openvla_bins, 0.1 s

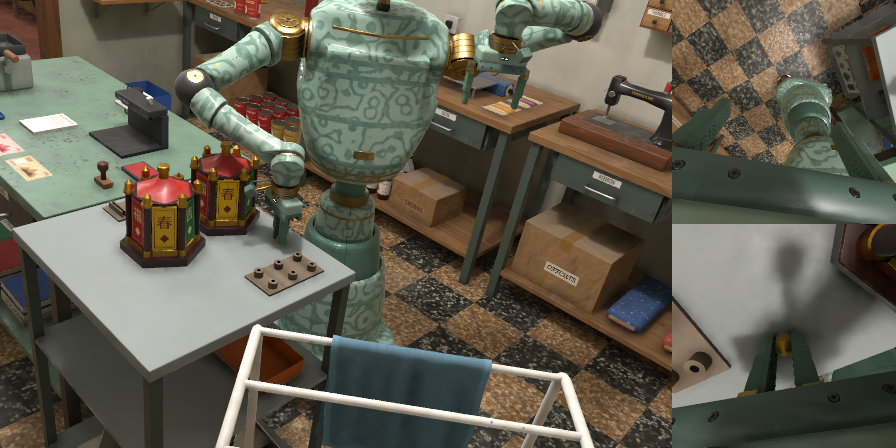R -141 31 1595, -14 86 50, -52 -49 70, 17. L 362 -289 1494, -13 86 49, -99 -8 -12, 110. Base. Camera 852, 13 -86 -50

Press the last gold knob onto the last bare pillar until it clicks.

129 122 124 128 128 128 0 128 128 128 128 128 128 255 128 128 128
